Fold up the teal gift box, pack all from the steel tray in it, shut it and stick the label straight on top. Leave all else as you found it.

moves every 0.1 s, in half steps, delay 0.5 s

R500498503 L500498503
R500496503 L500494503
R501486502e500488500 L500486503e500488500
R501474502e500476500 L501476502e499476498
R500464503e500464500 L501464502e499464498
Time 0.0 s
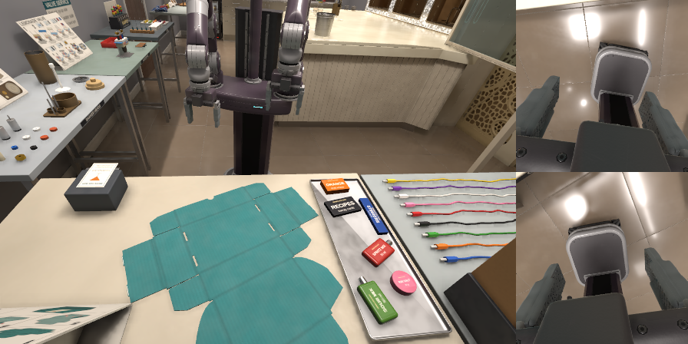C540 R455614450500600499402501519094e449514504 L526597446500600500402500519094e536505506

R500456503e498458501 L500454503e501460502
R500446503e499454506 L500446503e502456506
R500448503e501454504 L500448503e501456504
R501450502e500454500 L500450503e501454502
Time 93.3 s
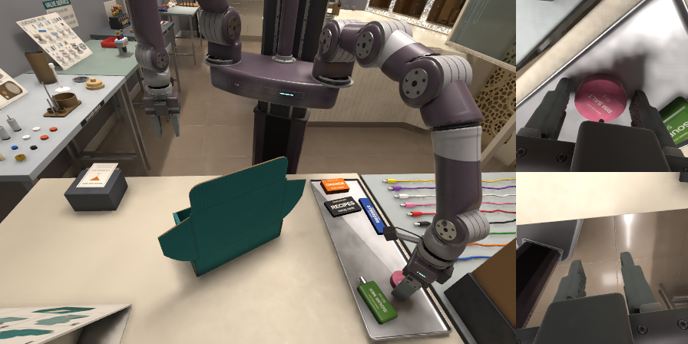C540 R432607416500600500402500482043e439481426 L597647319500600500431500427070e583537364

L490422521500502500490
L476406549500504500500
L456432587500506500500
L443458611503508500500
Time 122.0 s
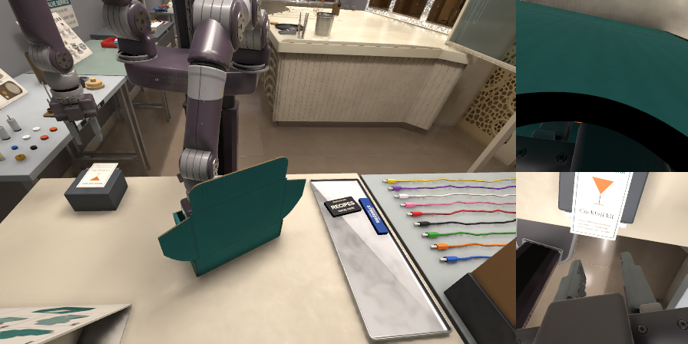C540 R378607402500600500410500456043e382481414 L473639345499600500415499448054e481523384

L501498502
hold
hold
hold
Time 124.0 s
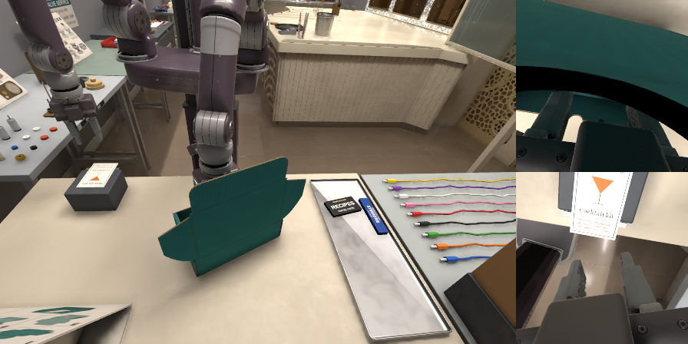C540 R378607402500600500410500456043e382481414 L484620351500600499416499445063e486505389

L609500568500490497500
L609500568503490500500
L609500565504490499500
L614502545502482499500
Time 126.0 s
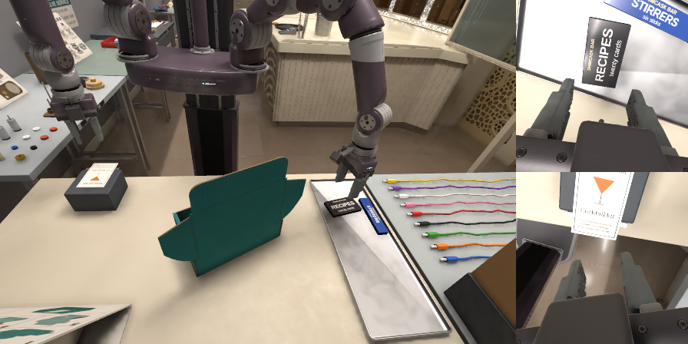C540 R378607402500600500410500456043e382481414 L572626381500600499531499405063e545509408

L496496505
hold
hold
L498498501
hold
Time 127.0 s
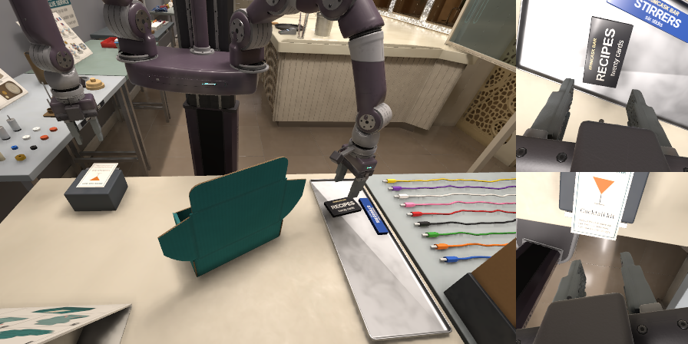C540 R378607402500600500410500456043e382481414 L571625381500600500532500405063e545509408

L507544503
L500522503
L497514502
L498510501
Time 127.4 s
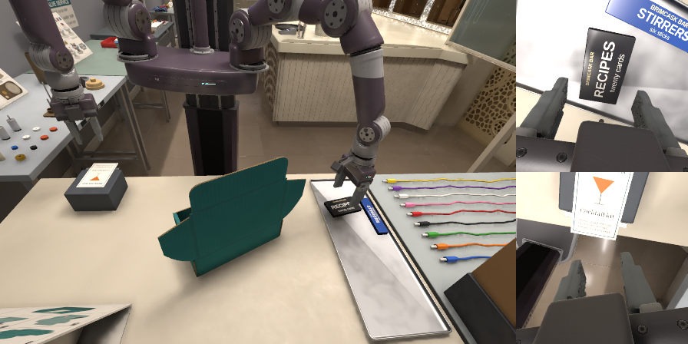C540 R378607402500600500410500456043e382481414 L575636382499600500532500405076e548517407

L500504500
hold
hold
L498498504500500500460
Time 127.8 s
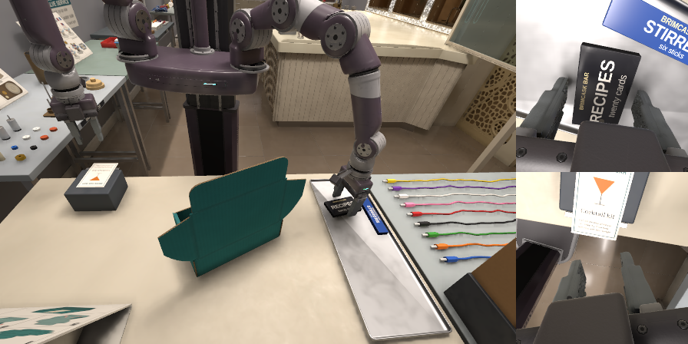C540 R378607402500600500410500456043e382481414 L576646382500600500532500405076e550527407

L500498503500500500460
L498498501499500498460
L498498501499500498490
L498494501500502500490
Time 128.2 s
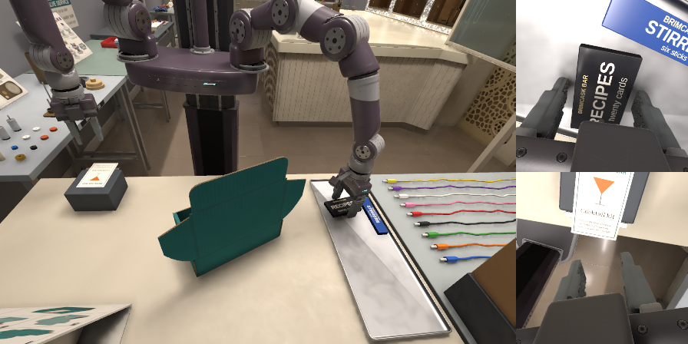C540 R378607402500600500410500456043e382481414 L576647382500600500532500405076e550529406

L493456497500508500490
L484408491500518500500
L463400479500540500500
L444424466501564502500
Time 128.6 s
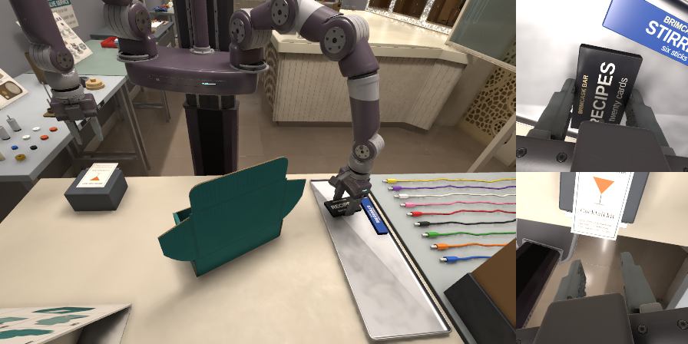C540 R378607402500600500410500456043e382481414 L576647382500600500532500405059e550529407

L433446464501576502500
L428456470501578502500
L415464501501576502500
L402472534501570502500
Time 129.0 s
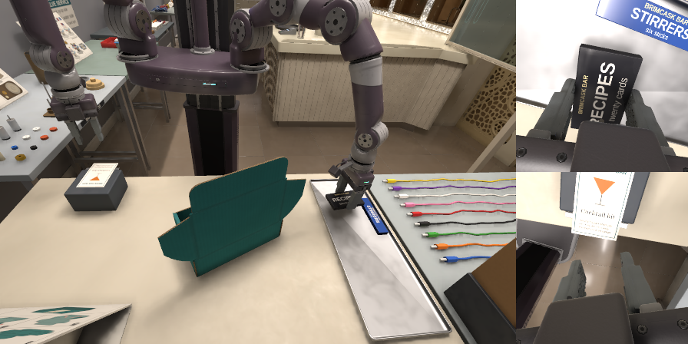C540 R378607402499600500410500456043e382481414 L574635380501600499522499402059e548520407

L391482554501562502500
L385490559502554503500
L382496526502542503500
L381502483502532503500
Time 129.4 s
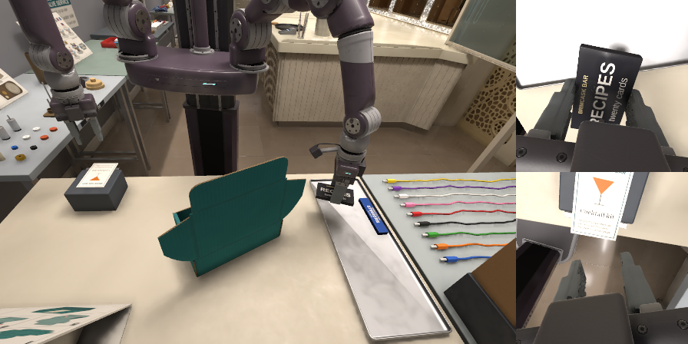C540 R378607402500600500410500456043e382481414 L560624373501600500468500405059e539508403

L383506448501522502500
L386506431498516501500
L388506427496514501500
L391504428497514502500
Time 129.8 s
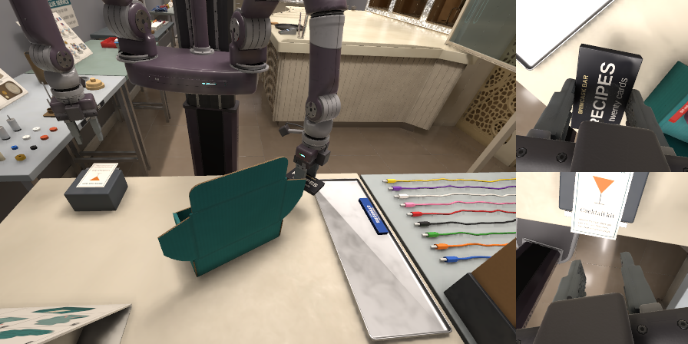C540 R378607402500600500410500456043e382481414 L537621383500600500431500428059e527498404

L392506426500514503500
L395506427498514501500
L427502451
L469500480
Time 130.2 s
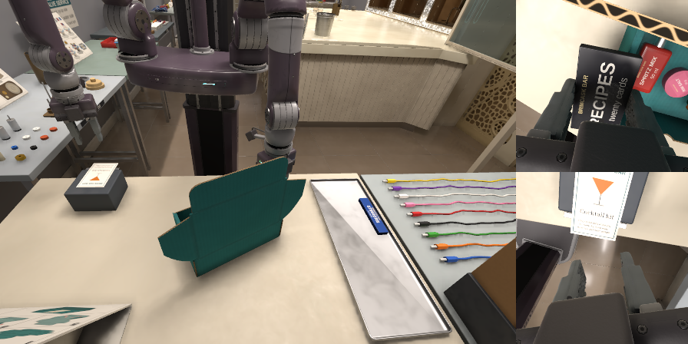C540 R378607402500600500410500456043e382481414 L513622371501600501420501439059e510499397

hold
L501498502
L501500502
L498520501
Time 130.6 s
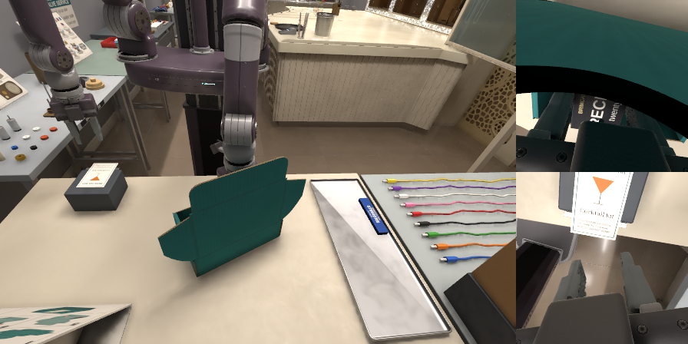C540 R378607402500600500410500456043e382481414 L491624356501600500415501448059e493505390

L497546500
L500560500
L501560502498500501500
L501552502
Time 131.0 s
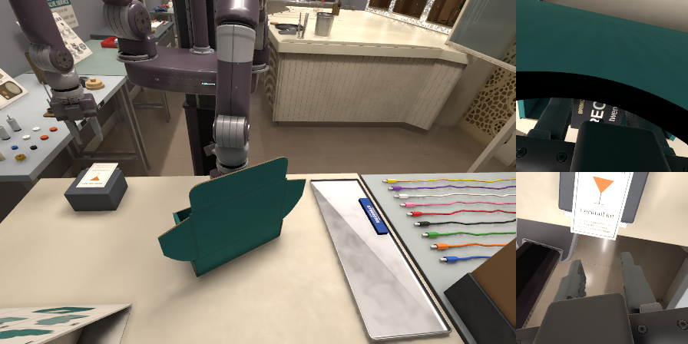C540 R378607402500600500410500456043e382481414 L489624355500600500415500448059e491506390

L501540502
L501526502
L500516503
L500508503
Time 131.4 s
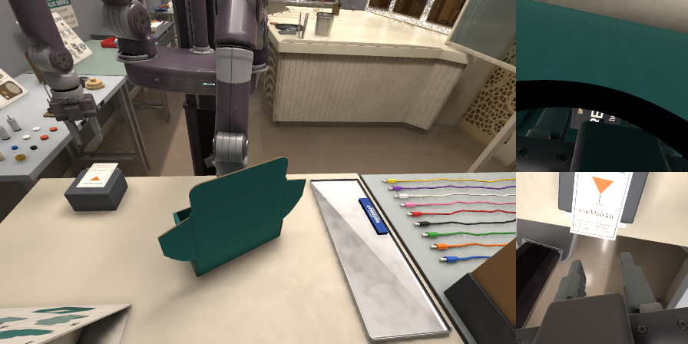C540 R378607402500600500410500456043e382481414 L489634354500600500415500448059e491513387

hold
hold
L500498500
hold
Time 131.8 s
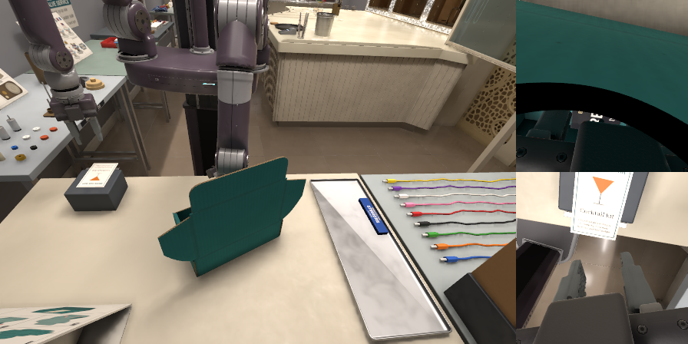C540 R378607402500600500410500456043e382481414 L489642354500600500415500448059e491521385

hold
hold
L502498503500500500510
L502500503500500500509
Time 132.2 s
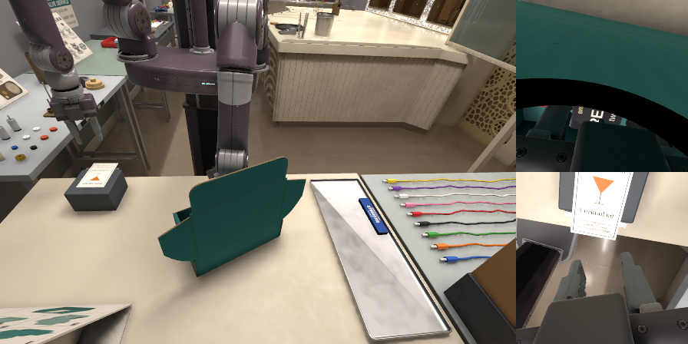C540 R378607402500600500410500456043e382481414 L489643355500600499415500448059e491522385

hold
L500488503
L500468503
L500446503
L500424503
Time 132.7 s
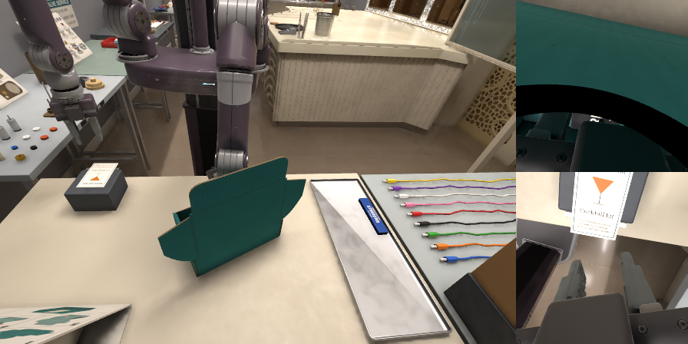C540 R378607402500600500410500456043e382481414 L489643354500600500415500448064e491522385

L515416511
L537416525501502502500
L567440543501504502500
L596474560502504499500
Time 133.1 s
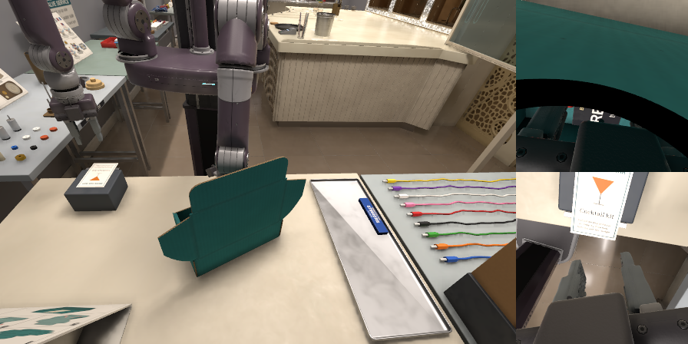C540 R378607402500600500410500456043e382481414 L489640355500600499415500448068e491519386

L610496570502504499500
L614500572
L612500573503504500500
L613502575504504499500
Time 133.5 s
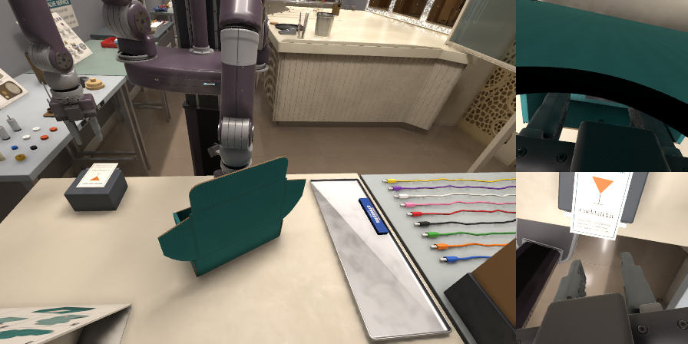C540 R378607402500600500410500456043e382481414 L493623357499600499415499448068e494504391

L617502562503506498500
L621502547500508497500
L622502514499510498500
L619504475500514497500
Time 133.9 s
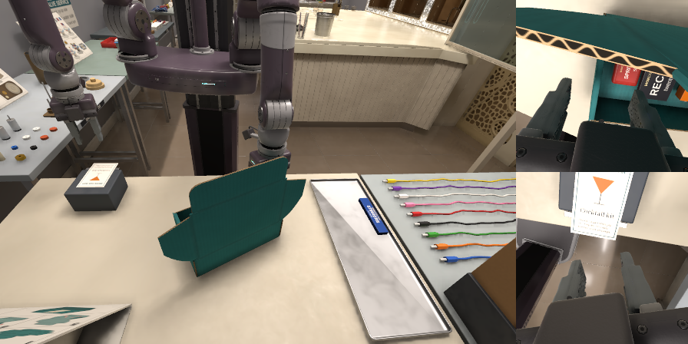C540 R378607402500600500410500456043e382481414 L514620370499600499413499450068e509498397

L620506455500518497500
L622506458500522497500
L626508481500524497500
L628510505498526497500
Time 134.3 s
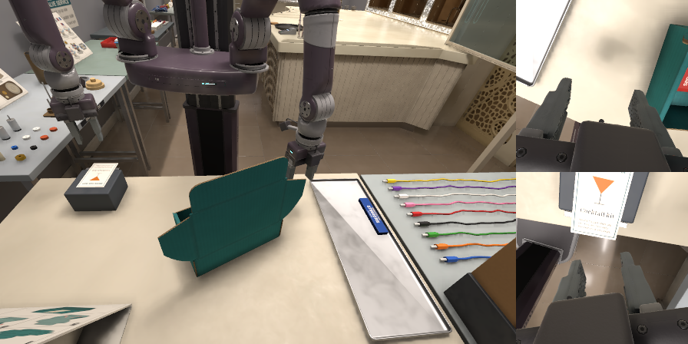C540 R378607402500600500410500456043e382481414 L538620383498600500411499455068e526498405

L630512522498528497500
L629512527499526498500
L595508524500520497500
L545504512
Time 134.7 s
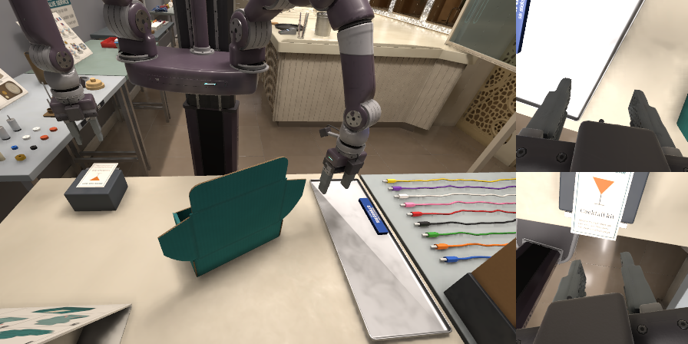C540 R378607402500600500410500456043e382481414 L564622376498600500406498466068e540506405

hold
hold
L498502501499500498460
L501530492499500498460
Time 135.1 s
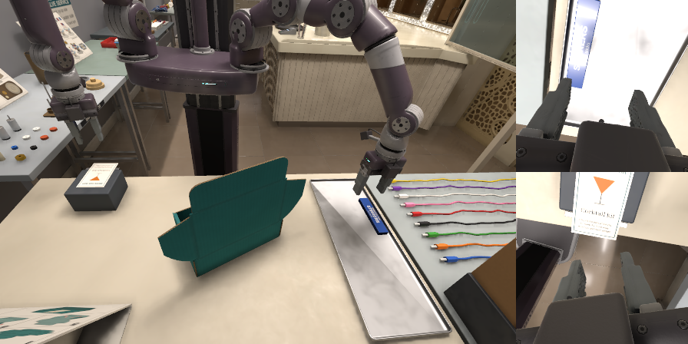C540 R378607402500600500410500456043e382481414 L588624377498600500401498483068e553519410

L505558482499500498460
L504570475500500500471
L504568478
L501548487499500498500
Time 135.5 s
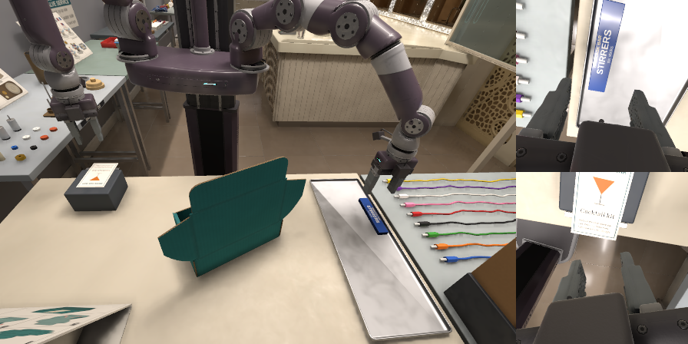C540 R378607402500600500410500456043e382481414 L597625379499600500401499489068e556522412

L499526496
L500510500
L500506503
L498504501
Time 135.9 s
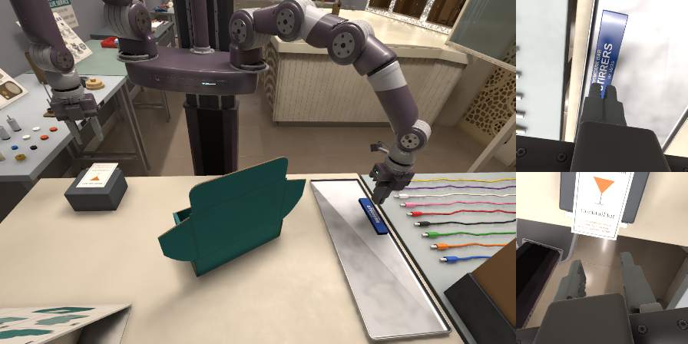C540 R378607402500600500410500456043e382481414 L598636376499600500401499490000e556534409

L498506501
L498504501
L497502502
L492500503
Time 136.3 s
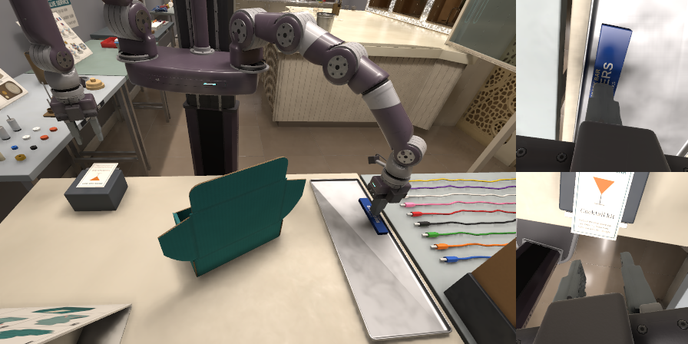C540 R378607402500600500410500456043e382481414 L598643374500600500401500490000e556543409

L484500501
L480500499
L478498500
L484492501
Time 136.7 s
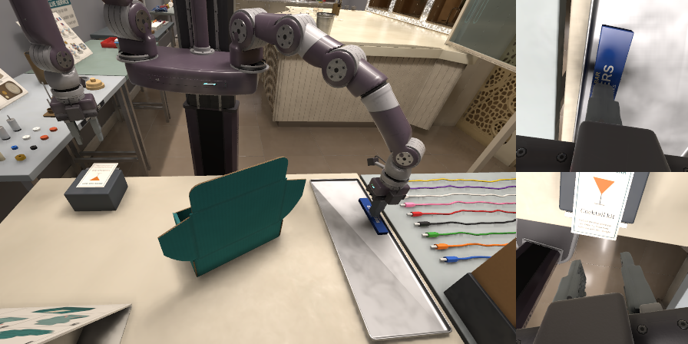C540 R378607402500600500410500456043e382481414 L598645374500600500401500490000e556545409

L491478504
L495442521
L498416536
L499436530
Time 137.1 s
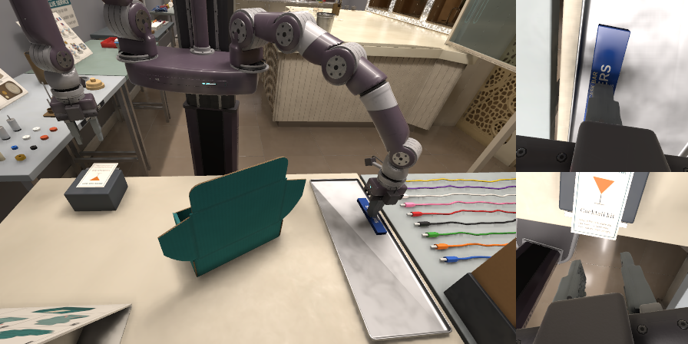C540 R378607402500600500410500456043e382481414 L596645374500600500401500490000e555543408

hold
L498496504
hold
L500500500500500500540
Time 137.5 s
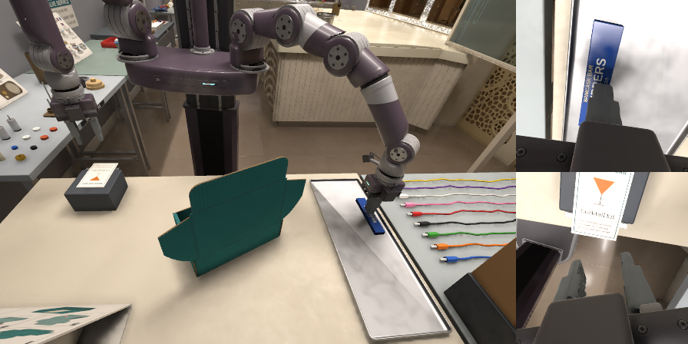C540 R378607402499600500410500456043e382481414 L594640375500600500401500490000e554535408

L501508492500500500540
L503520483500500500540
L505526479499500498540
L506530481499500498540
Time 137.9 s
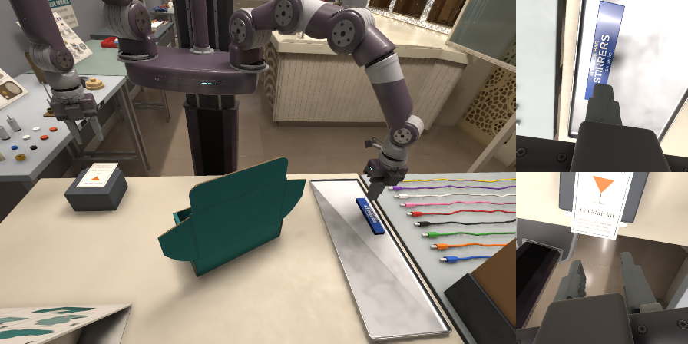C540 R378607402500600500410500456043e382481414 L593632379500600500401500490000e555526410

L505532489500500500540
L500534497500500500523
L498526501
L498520501
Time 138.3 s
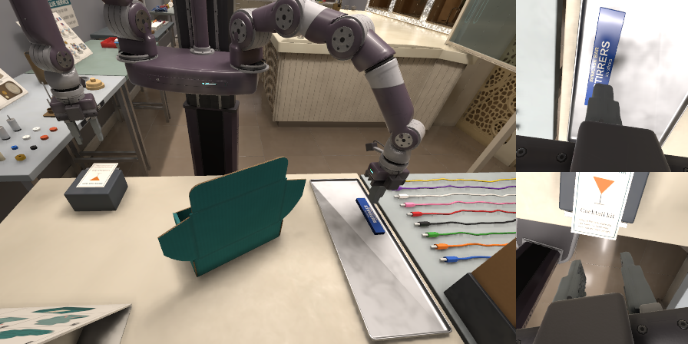C540 R378607402500600500410500456043e382481414 L594635377500600500401500489000e555530409

L498516501
L500514503
L500508503
hold
